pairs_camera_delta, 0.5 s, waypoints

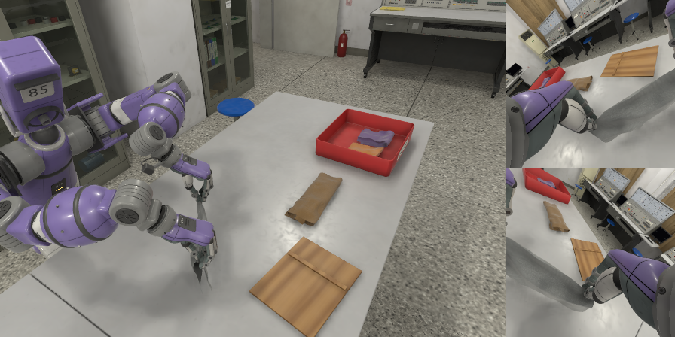R -119 201 750, 5 81 59, 99 -12 8, 0, tips 15 39 124, 23 50 126, 4 48 125, -12 47 122. L -148 81 918, 5 81 58, -99 12 -8, 0, tips 14 -39 125, 19 -53 126, 3 -48 126, -13 -47 122. Base. Camera 1543, -4 -81 -59

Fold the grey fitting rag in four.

R: position x=+14 y=-4 z=-3 rotation rx=-0.5 ry=-4.1 rz=-3.5 thumb thumb_x=+3 thumb_y=+27 thumb_z=-12 index index_x=-4 index_y=-17 index_z=-8 middle middle_x=+1 middle_y=-8 middle_z=-4 ring ring_x=+0 ring_y=+0 ring_z=+0 | L: position x=-6 y=-4 z=-1 rotation rx=+0.0 ry=-4.5 rz=-3.3 thumb thumb_x=+4 thumb_y=-30 thumb_z=-14 index index_x=+0 index_y=+17 index_z=-7 middle middle_x=+2 middle_y=+9 middle_z=-5 ring ring_x=+0 ring_y=+0 ring_z=+0 | base forward=+0 left=+0 turn_left=+0.0
